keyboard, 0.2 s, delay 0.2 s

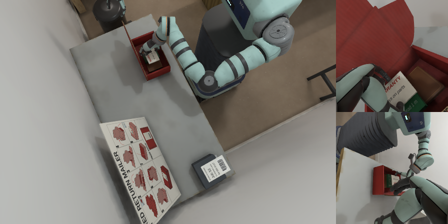R -247 809 639, -20 92 -35, 88 1 -47, 63, tips 13 2 104, 18 77 105, 3 77 105. L -90 901 468, 1 100 0, 91 -1 41, 34, tips 12 -7 95, 13 -69 93, 5 -38 53. Base. Camera 1772, 0 98 18, 100 0 0

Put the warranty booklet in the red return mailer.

R> x1 L> f4 w1 x15
